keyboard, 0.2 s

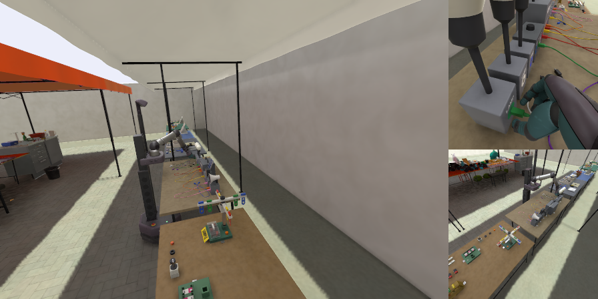R -485 821 2591, 54 83 15, 28 0 -96, 15, tips 15 25 125, 15 68 125, 7 43 71, -10 40 64, -21 39 58. Base. Camera 882, -1 27 96, 100 5 0

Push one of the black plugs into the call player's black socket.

> a12 r16 s11 e3 x1 middle 0 0 2
